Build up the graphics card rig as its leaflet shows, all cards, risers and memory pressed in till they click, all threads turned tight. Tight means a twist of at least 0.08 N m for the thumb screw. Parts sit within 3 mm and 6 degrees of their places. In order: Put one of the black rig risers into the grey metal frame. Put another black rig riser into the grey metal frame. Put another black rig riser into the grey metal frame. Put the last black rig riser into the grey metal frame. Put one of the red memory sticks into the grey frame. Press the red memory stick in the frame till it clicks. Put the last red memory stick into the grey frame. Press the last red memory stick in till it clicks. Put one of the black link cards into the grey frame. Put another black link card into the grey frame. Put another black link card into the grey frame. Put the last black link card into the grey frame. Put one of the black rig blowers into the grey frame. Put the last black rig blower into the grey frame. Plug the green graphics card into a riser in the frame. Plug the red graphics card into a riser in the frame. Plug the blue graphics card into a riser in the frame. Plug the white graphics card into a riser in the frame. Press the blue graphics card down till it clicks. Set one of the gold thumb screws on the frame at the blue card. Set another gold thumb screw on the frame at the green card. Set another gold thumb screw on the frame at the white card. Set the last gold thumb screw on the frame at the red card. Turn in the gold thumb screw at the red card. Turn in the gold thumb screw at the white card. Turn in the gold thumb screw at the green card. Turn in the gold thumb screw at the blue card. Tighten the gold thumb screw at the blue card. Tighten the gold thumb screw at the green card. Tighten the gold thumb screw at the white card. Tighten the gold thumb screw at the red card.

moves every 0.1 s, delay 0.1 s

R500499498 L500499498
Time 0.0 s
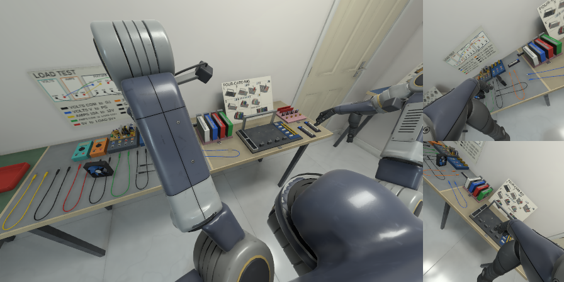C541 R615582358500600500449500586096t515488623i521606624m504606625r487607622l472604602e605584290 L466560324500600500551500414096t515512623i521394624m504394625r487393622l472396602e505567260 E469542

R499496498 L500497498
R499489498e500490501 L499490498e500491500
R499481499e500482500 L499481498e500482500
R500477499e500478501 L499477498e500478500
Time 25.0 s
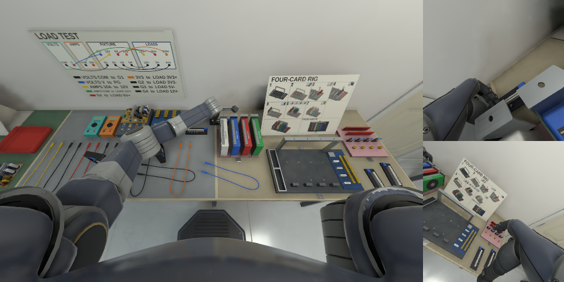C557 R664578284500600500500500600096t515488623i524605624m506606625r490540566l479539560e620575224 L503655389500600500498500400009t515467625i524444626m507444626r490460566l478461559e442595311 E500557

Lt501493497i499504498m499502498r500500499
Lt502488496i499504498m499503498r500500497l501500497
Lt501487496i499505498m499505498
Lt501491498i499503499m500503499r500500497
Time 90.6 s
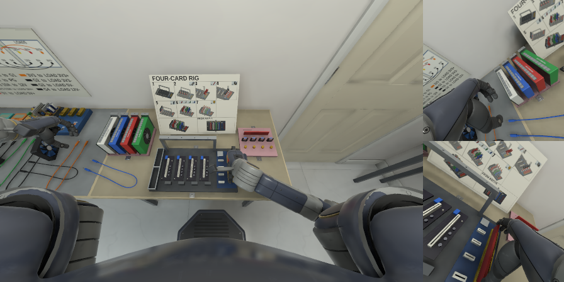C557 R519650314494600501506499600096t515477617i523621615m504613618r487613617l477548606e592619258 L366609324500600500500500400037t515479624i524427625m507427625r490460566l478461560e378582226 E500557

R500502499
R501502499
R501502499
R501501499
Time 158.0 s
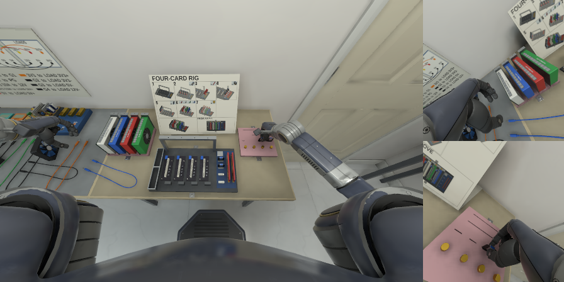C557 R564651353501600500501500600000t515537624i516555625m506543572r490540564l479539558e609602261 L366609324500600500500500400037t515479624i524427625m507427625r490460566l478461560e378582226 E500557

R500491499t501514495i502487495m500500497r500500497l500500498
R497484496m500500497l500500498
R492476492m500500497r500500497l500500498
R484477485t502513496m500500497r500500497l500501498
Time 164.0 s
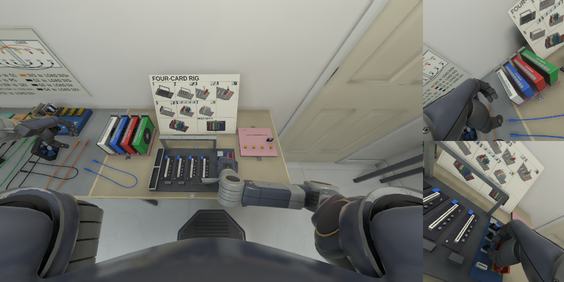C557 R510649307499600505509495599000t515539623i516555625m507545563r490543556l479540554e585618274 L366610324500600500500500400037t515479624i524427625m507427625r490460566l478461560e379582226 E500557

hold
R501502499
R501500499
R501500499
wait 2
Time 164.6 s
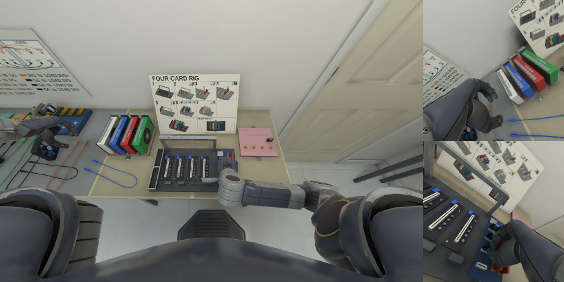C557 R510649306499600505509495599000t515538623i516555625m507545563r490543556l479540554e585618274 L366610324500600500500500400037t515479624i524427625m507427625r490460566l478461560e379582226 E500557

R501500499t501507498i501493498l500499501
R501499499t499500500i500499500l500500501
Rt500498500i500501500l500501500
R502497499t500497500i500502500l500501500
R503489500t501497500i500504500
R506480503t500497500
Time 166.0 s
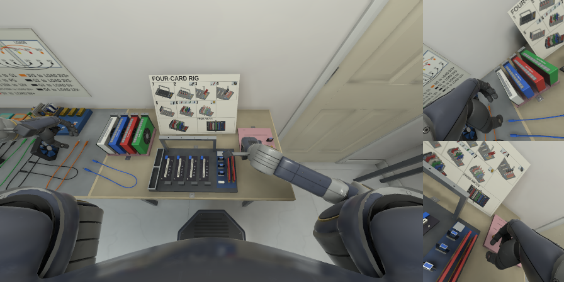C557 R536638325500600503506497600007t515531625i516562626m507544570r490540563l478541556e606604266 L366609324500600500500500400037t515479624i524427625m507427625r490460566l478461560e378582226 E500557

R545496531499499500500m499500502r500500501l501498502
R545497531499499500500m499500502
R545497530500499500500l501499501e514479493
R544497529500498500500m500500502
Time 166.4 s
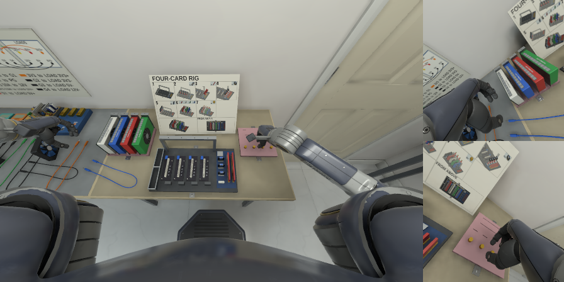C557 R555637339500600501504499600008t515531625i516563626m506544572r490540566l478539559e615594260 L366609324500600500500500400037t515479624i524427625m507427625r490460566l478461560e378582226 E500557

R539503527
R532511522500499500500
R520518513l500500501
R510522506
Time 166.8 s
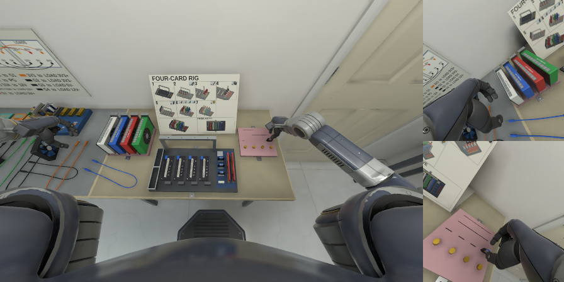C557 R572639351500600500502500600007t515531625i516563626m506544574r490540566l479539559e618588260 L366609324500600500500500400037t515479624i524427625m507427625r490460566l478461560e378582226 E500557

R503515501
hold
hold
hold
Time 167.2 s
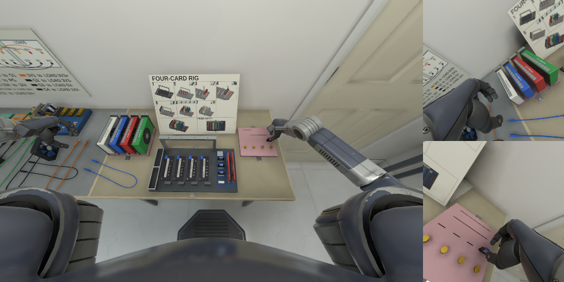C557 R575645353500600500501500600008t515531625i516563626m506544574r490540566l479539560e617591259 L366609324500600500500500400037t515479624i524427625m507427625r490460566l478461560e378582226 E500557

hold
hold
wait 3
R500506499
R501512500499500500500e499502502
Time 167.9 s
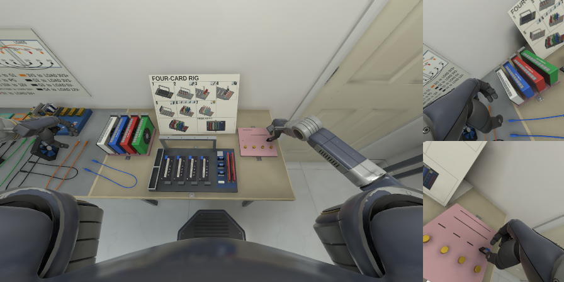C557 R575645353500600501502499600008t515531625i516563626m506544574r490540566l479539560e617591259 L366609324500600500500500400037t515479624i524427625m507427625r490460566l478461560e378582226 E500557

R501514500e499502502
R501512499
hold
hold
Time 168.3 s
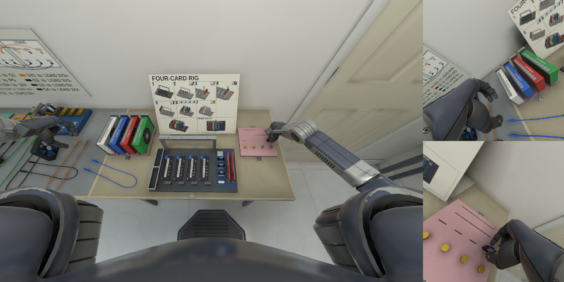C557 R575651353500600499502501600008t515531625i516563626m506544574r490540566l479539560e616592259 L366609324500600500500500400037t515479624i524427625m507427625r490460566l478461560e378582226 E500557

R500500499
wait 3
Rt500507500i500494500
hold
Rt500507500i500494500
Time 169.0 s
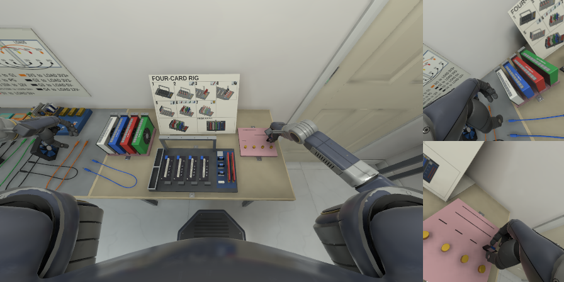C557 R575651353500600500502500600007t515531625i516562626m506544574r490540566l479539560e616593259 L366609324500600500500500400037t515479624i524427625m507427625r490460566l478461560e378582226 E500557

Rt500506500i501494500
Rt500502499i500497499
Rt501507497i501492497m500500499r500500499l500500499
Rt501513495i502487495m500500497r500500497l500500497
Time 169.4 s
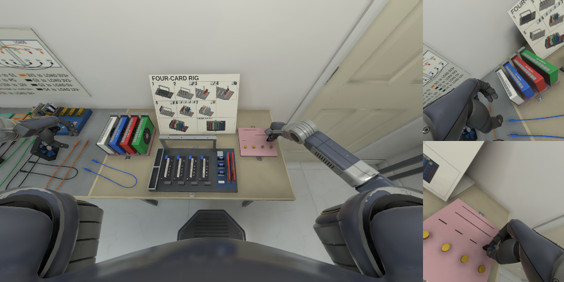C557 R575651353500600500502500600000t515538625i516557627m506544574r490540566l479539560e616593259 L366609324500600500500500400037t515479624i524427625m507427625r490460566l478461560e378582226 E500557

Rt502516494i503486494l501500497
R501496499m500500497r500500497
R500491499i503486494m500500497r500500497l501501497
R497484496m500500497
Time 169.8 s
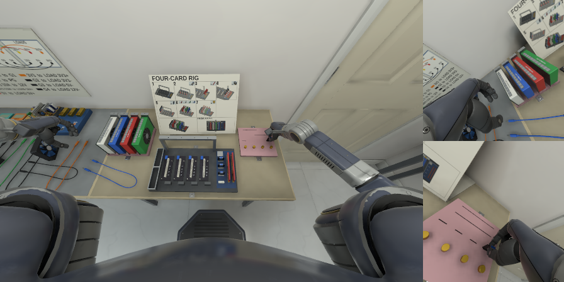C557 R575650353500600499502501600000t515539624i517556625m506544571r490540563l479539557e616592259 L366609324500600500500500400037t515479624i524427625m507427625r490460566l478461560e378582226 E500557

R491476491m500500497r500500497
R483477484m500500497r500500497l500500498
R471485475e500501497
R463492468t503514495m500500497r500501497l500500498e497507498
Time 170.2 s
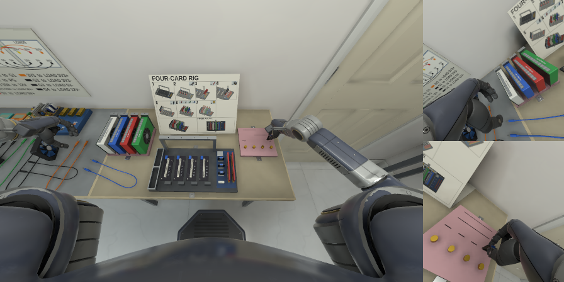C557 R571642349500600500502500600000t514539624i518556625m506544568r490540560l479540554e617590258 L366609324500600500500500400037t515479624i524427625m507427625r490460566l478461560e378582226 E500557

R460494465e494512500
R459495465m500500497l500501498e492514503
R459495465
R459495464m500501498r499501499
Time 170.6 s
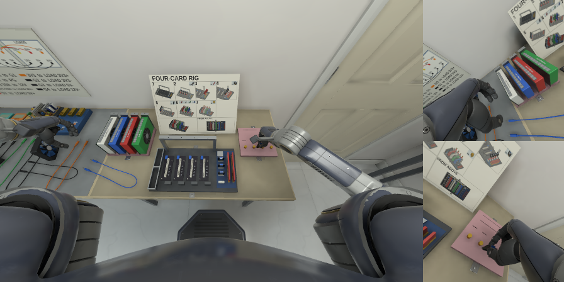C557 R553639334500600500502500600000t515539624i518556625m506544564r491541557l479540552e614595258 L366609324500600500500500400037t515479624i524427625m507427625r490460566l478461560e378582226 E500557

R459495464
R459495465
R459495465t504514495r500502499l500501500
R459496464e466523528
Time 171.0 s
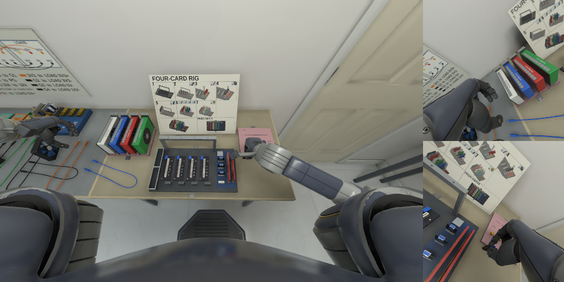C557 R535637319500600500502500600000t515539624i518556625m506545563r490542556l478541551e606604265 L366610324500600500500500400037t515479624i524427625m507427625r490460566l478461560e378582226 E500557

R459498464
R462502467
R467509470
R476516478
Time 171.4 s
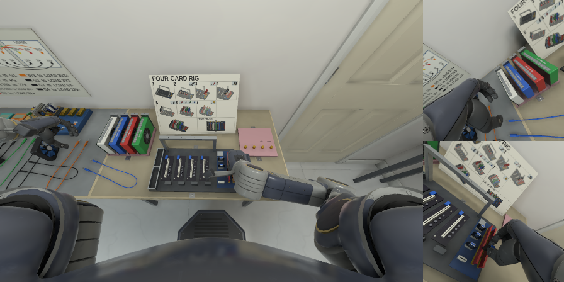C557 R517636304500600500502500600000t515539624i518556625m506545563r490543555l478542551e589615275 L366610324500600500500500400037t515479624i524427625m507427625r490460566l478461560e379582226 E500557

R487522488
R496520494
hold
R501501499
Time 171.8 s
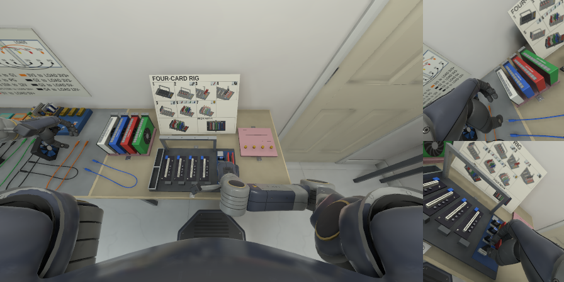C557 R510644298500600500502500600000t515539624i518556625m506545563r490543555l478542551e583618276 L366610324500600500500500400037t515479624i524427625m507427625r490460566l478461560e379582226 E500557

hold
hold
Rt504515495l501499502
hold
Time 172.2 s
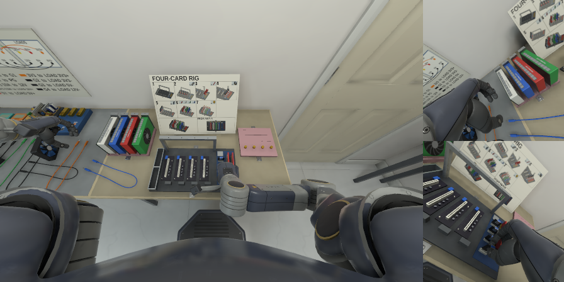C557 R509644298500600500502500600000t515539624i518556625m506545563r490543555l478542551e583618276 L366610324500600500500500400037t515479624i524427625m507427625r490460566l478461560e379582226 E500557

hold
Rl501499502
hold
hold
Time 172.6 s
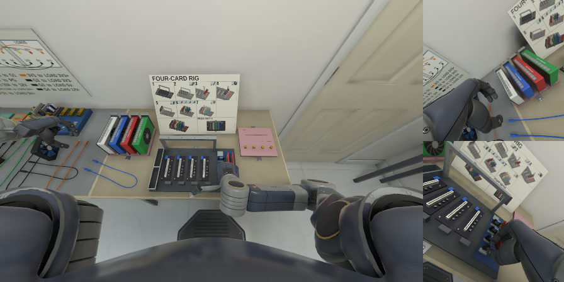C557 R509644298500600500502500600000t516539624i518556625m506545563r490543556l479541553e583618276 L366610324500600500500500400037t515479624i524427625m507427625r490460566l478461560e379582226 E500557

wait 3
R501502499502504500500
R501504498504507499500
R501504498504508499500
R501503498504508499500
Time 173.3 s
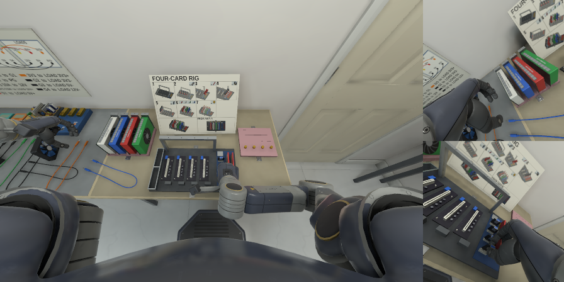C557 R509645298501600502507498600000t516539624i518556625m506545563r490543556l479540554e582619275 L366610324500600500500500400037t515479624i524427625m507427625r490460566l478461560e378582226 E500557

R501502499502505499500
hold
hold
hold
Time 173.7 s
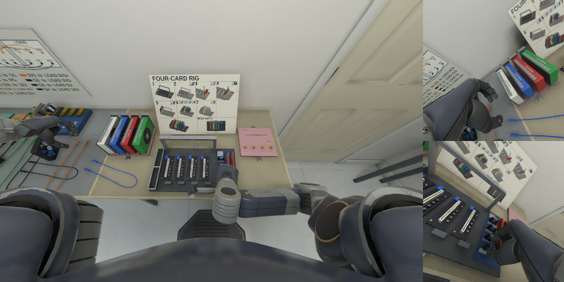C557 R510646298502600505514494599000t516539624i518556625m506545563r490543556l479540554e579621274 L366610324500600500500500400037t515479624i524427625m507427625r490460566l478461560e379582226 E500557

hold
R501501498501501500500
hold
R501501498501501499500
R501502499
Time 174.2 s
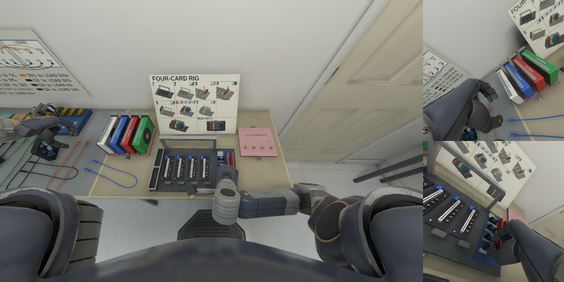C557 R510647297503600506515493599000t516539624i518556625m506545563r490543556l479540554e579621274 L366610324500600500500500400037t515479624i524427625m507427625r490460566l478461560e379582226 E500557

R501502499
R501502499
R501502499
R501503499
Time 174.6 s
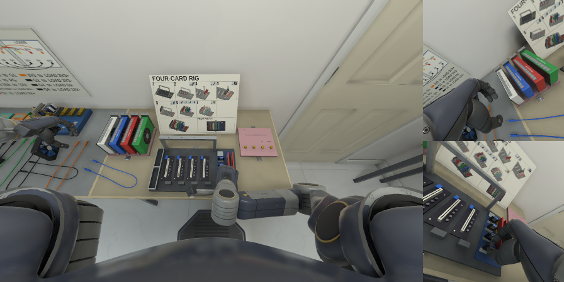C557 R510648297504600507516493598000t516539624i518556625m506545563r490543556l479540554e578621274 L366610324500600500500500400037t515479624i524427625m507427625r490460566l478461560e379582226 E500557

hold
hold
R501505499
R501508499
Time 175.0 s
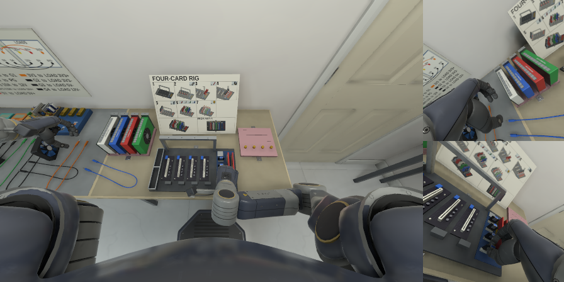C557 R510648297503600507516493598000t516539624i518556625m506545563r490543556l479540554e579621274 L366610324500600500500500400037t515479624i524427625m507427625r490460566l478461560e379582226 E500557

R502507499
R502505499
hold
R501504499499500500500
R501502499
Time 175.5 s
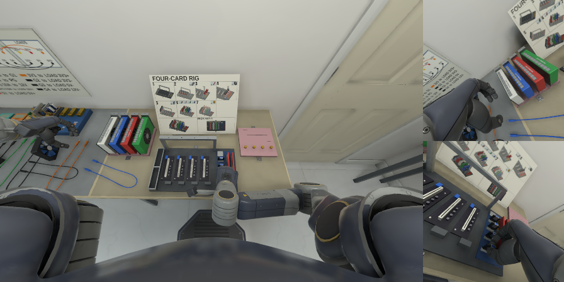C557 R510649297503600507516493598000t516540624i518556625m506545563r490543556l479540554e579621274 L366610324500600500500500400037t515479624i524427625m507427625r490460566l478461560e379582226 E500557

R501500499
R501500499
hold
hold
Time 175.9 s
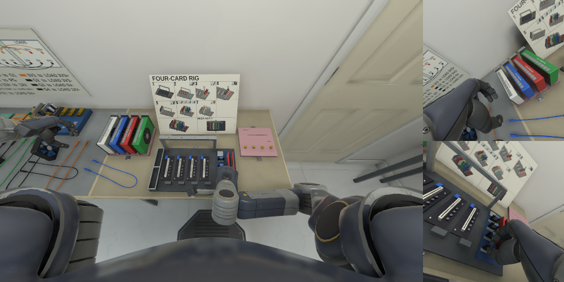C557 R510649297503600506516493599000t516539624i518556625m506545563r490543556l479540554e579621274 L366610324500600500500500400037t515479624i524427625m507427625r490460566l478461560e379582226 E500557

R501500499t502507498i501493498l500499501
R501499499t500499500i500499500l500500501
Rt500498500i500501500l500501500
R501497499t500497500i499502500l500501499
R501489499t500497500i499504500
R501481499t500495500i499505500m500499503r500498502l500500501
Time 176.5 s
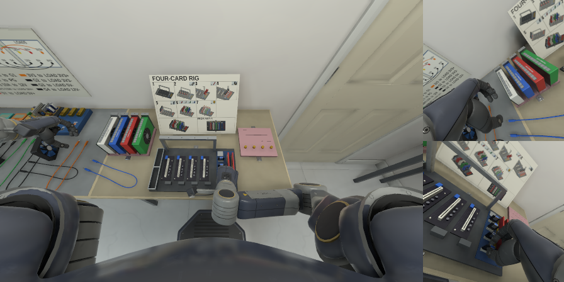C557 R510648297503600506516494599000t516537625i518558626m506545563r490544555l478541554e579621274 L366610324500600500500500400037t515479624i524427625m507427625r490460566l478461560e379582226 E500557

R500476499i499503500m500499505r500499503e487511484
R500476499m500497506r500498507e482519465
R502486499i499500500m500499506r500499504l500500502e486514471
Rm500501504r500497504e495505489
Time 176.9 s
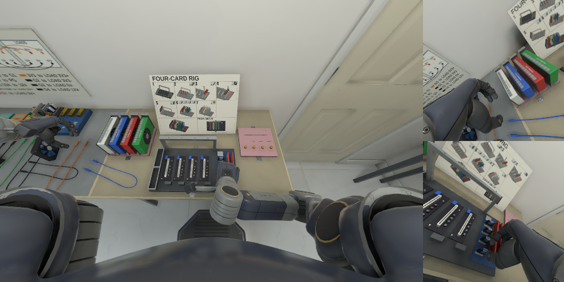C557 R510639297503600506516494599006t516532625i517562626m506543567r490542559l478541555e573626266 L366610324500600500500500400037t515479624i524427625m507427625r490460566l478461560e379582226 E500557

R501499500m500501504r500498503
Rt499499500i499500500r500499503l501500502
Rm500500502r500500502
Rm500500502r500500502
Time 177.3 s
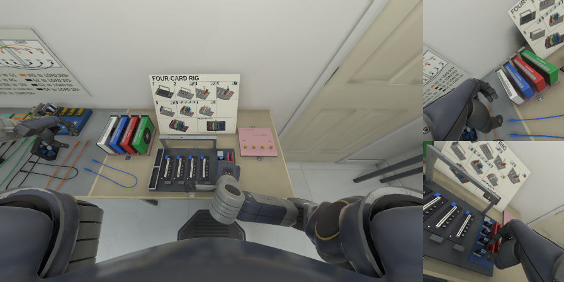C557 R510638297503600506516494599006t516532625i516562626m506543572r490539564l478541557e572627263 L366609324500600500500500400037t515479624i524427625m507427625r490460566l478461560e378582226 E500557

Rt500495501i500507501m500500505r500501502l500499501
Rt500482502i501520502m499501520
Rt500468501i503533501m498528544
Rt500463498i506532498m499552546l501499501
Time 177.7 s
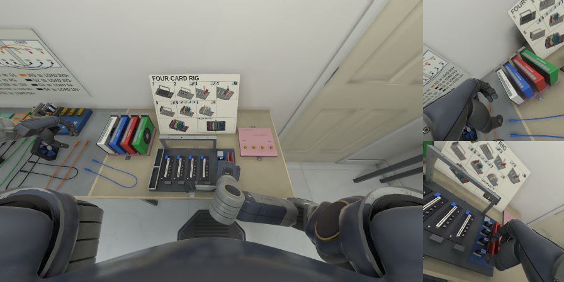C557 R510638297503600506516494599023t515521626i516575628m506543586r490540566l478540559e572627263 L366609324500600500500500400037t515479624i524427625m507427625r490460566l478461560e379582226 E500557

R501500499t500472497i506524496m501554530
Ri505512497m502539508
Rm501519500
Ri502503499
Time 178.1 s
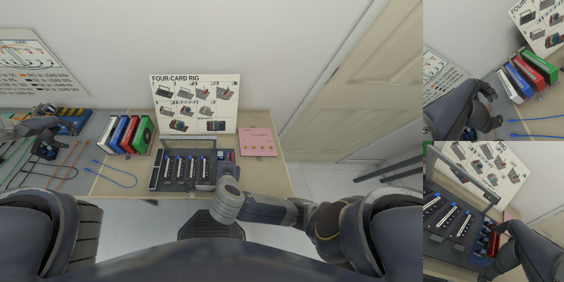C557 R510638297503600506516494599096t515489623i523604625m506601626r490540566l479539559e572627263 L366609324500600500500500400037t515479624i524427625m507427625r490460566l478461560e379582226 E500557

Rm500503500
B500503500
B500507500
B500511500
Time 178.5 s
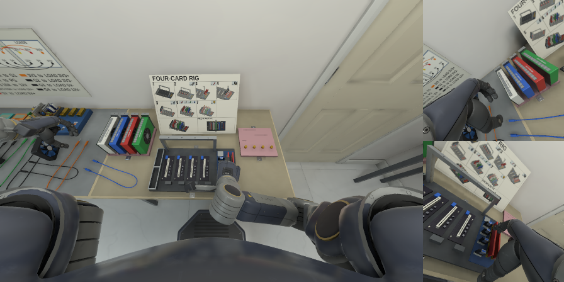C557 R510638297503600506516494599096t515488623i524606624m506606625r490540566l479539559e572627263 L366609324500600500500500400037t515479624i524427625m507427625r490460566l478461560e378582226 E500557

B500516500
B500521500
B500526499
B500530499
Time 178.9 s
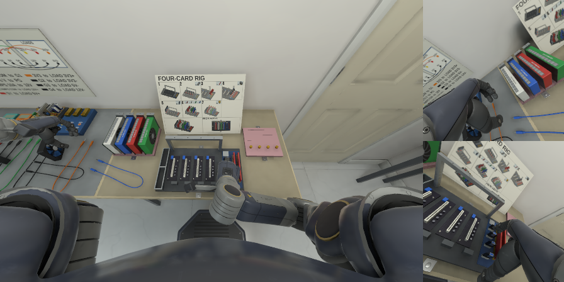C557 R510638297503600506516494599096t515488623i524606624m506606625r490540566l479539559e573627263 L366609324500600500500500400037t515479624i524427625m507427625r490460566l478461560e379582226 E500557

B500534500
B500538500
B500542499
B500545499
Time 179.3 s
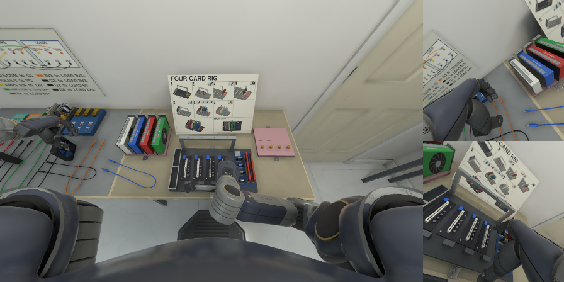C557 R510638297503600506516494599096t515488623i524606624m506606625r490540566l479539559e574627263 L366609324500600500500500400037t515479624i524427625m507427625r490460566l478461560e380582226 E500557

B500549500
B501552500
B501554499
B500557499
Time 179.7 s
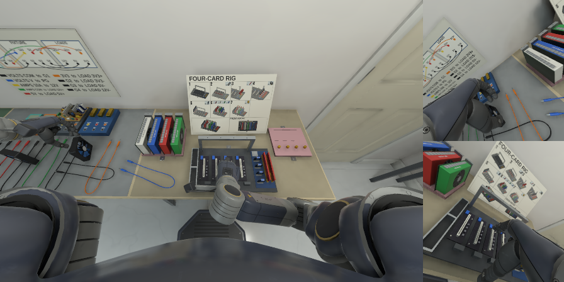C557 R510638297503600506516493599096t515488623i524606624m506606625r490540566l479539559e575627263 L366609324500600500500500400037t515479624i524427625m507427625r490460566l478461560e381582226 E500557

B500560499
B500561499
B500562499
B500564499
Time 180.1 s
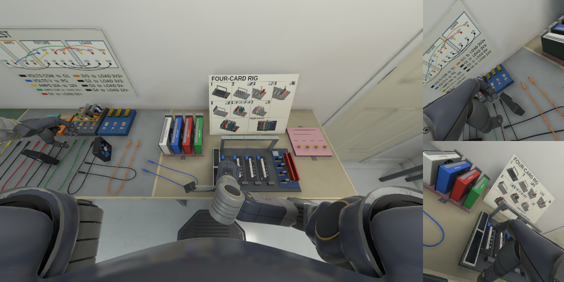C557 R510638297503600506516494599096t515488623i524606624m506606625r490540566l479539559e575627263 L366609324500600500500500400037t515479624i524427625m507427625r490460566l478461560e382582226 E500557

B501565499
B501565499
B500565499
B500565499
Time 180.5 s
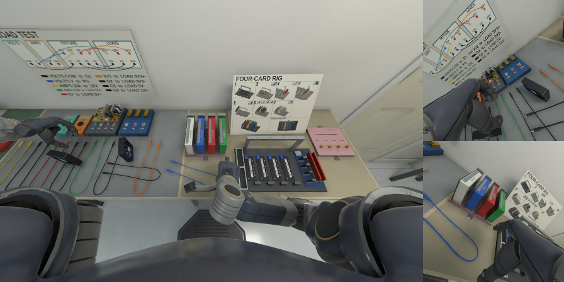C557 R510638297503600506516494599096t515488623i524606624m506606625r490540566l479539559e575627263 L366610324500600500500500400037t515479624i524427625m507427625r490460566l478461560e382582226 E500557

B500565499
B500564500
B500563500
B500561499
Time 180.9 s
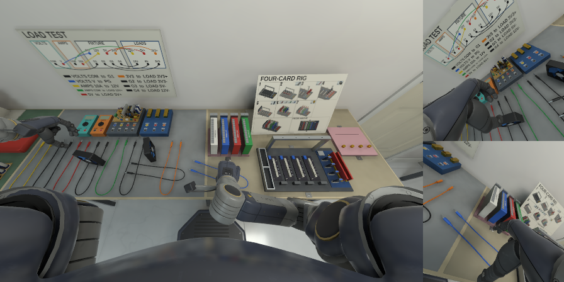C557 R510638297503600506516494599096t515488623i524606624m506606625r490540566l479539559e576627263 L366609324500600500500500400037t515479624i524427625m507427625r490460566l478461560e382582226 E500557

B500559499
B500557499
B500555499
B501552499
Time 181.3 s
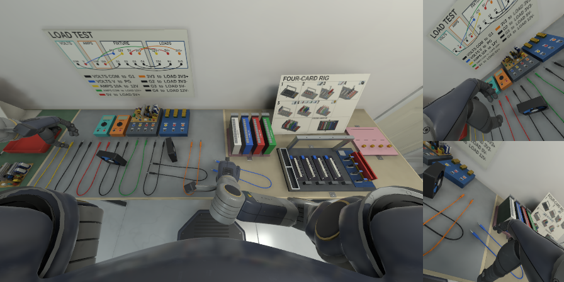C557 R510638297503600506516494599096t515488623i524606624m506606625r490540566l479539559e575627263 L366609324500600500500500400037t515479624i524427625m507427625r490460566l478461560e382582226 E500557

B501548499
B500545500
B500541500
B500538499
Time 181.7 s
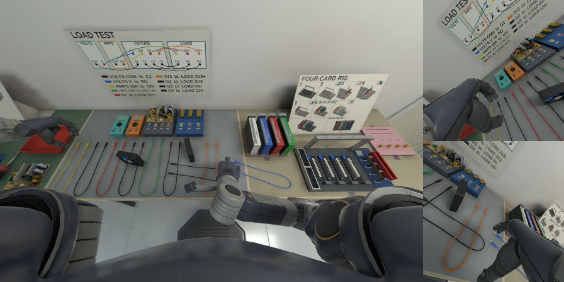C557 R510638297503600506516494599096t515488623i524606624m506606625r490540566l479539559e575627263 L366610324500600500500500400037t515479624i524427625m507427625r490460566l478461560e381582226 E500557

B500534499
B500529500
B500525500
B500521500
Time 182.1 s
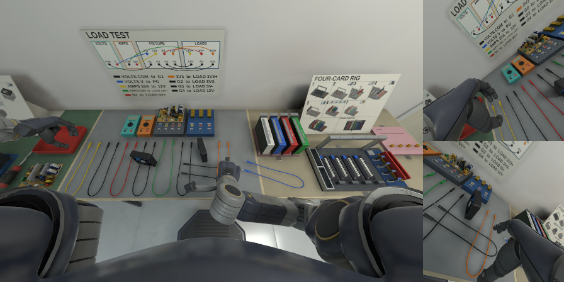C557 R510638297503600506516493599096t515488623i524606624m506606625r490540566l479539559e574627263 L366610324500600500500500400037t515479624i524427625m507427625r490460566l478461560e381582226 E500557

B500516500
B500511500
B500507500
hold
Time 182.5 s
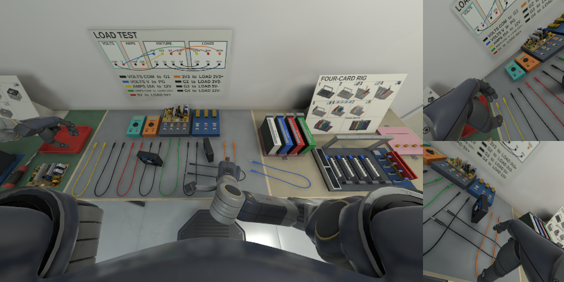C557 R510638297503600506516494599096t515488623i524606624m506606625r490540566l479539559e573627263 L367610324500600500500500400037t515479624i524427625m507427625r490460566l478461560e380582226 E500557

hold
R491498502t500504502i500498501m500499500e479510478 L502499498
R479495506500500501500t500515502i500490501m500490500e455517450 L502499497
R476496505t500516501i500488501m500488500e443512430 L501499496
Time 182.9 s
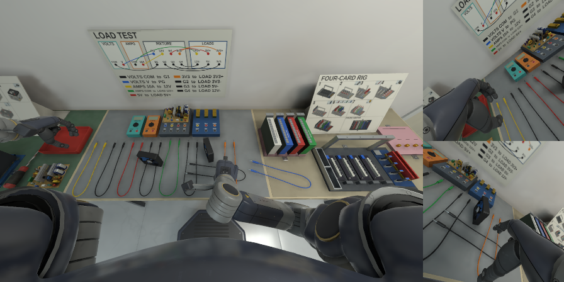C557 R506637298503600506516494599096t515489623i524604625m506606625r490540566l479539559e568629259 L366609324500600500500500400037t515479624i524427625m507427625r490460566l478461560e378582226 E500557

R480497503500500500500t500512500i500488500m500489500e442500428
R482496504i500490500m500489500e448492447
R482495507500501500500i500489500m500488500e456489469
R481496507t500501498i500489500m500488500e463489483 L502499500
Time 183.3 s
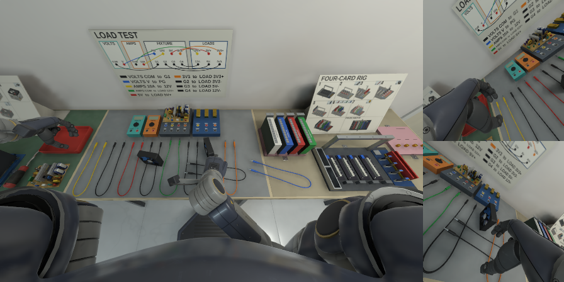C557 R498635301503600505516495599070t515505626i524588626m506590626r490540566l479539559e544630232 L367609323500600500500500400037t515479624i524427625m507427625r490460566l478461560e379582226 E500557

R475495508t500509500i500489500m500488500
R463492511500500501500t500512500i500490500m500489500e453484494
R453490513t500511500i500495500m500495500e450481504
R450489514500501501500t500509500i500496500m500496500e452478508
